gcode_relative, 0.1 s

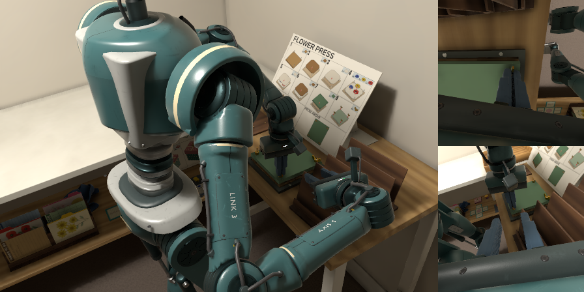R 267 -278 184, 31 87 -38, 94 -33 1, 32. L 324 -103 59, 0 0 -100, -91 41 0, 2. Base. Camera -291 -699 793, 45 66 -60, 79 -61 -9

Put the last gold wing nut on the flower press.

T2 G91 G1 X0.0 Y0.0 Z0.0 A-0.1 B0.2 C-7.8 S38.0
